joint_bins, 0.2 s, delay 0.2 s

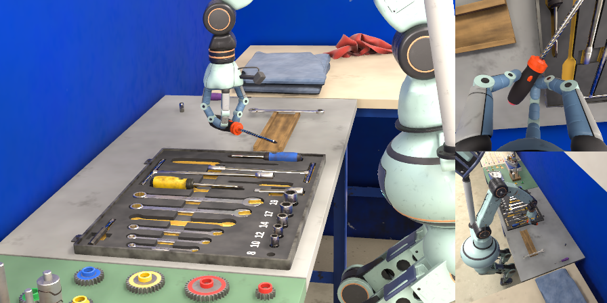R joints -9 14 115 -3 41 -39, 401 65 877, 0 -1 -100, 64 77 -1, 21, tips 0 -27 146, 6 12 141, -7 12 141. Torso joints 197. Base. Camera -21 1704 1423, 23 -91 -34, -97 -23 -5

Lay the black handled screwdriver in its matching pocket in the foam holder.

116 140 113 126 132 95 11 128 128 128 128 128 128 128 128 128 128 128 128 128
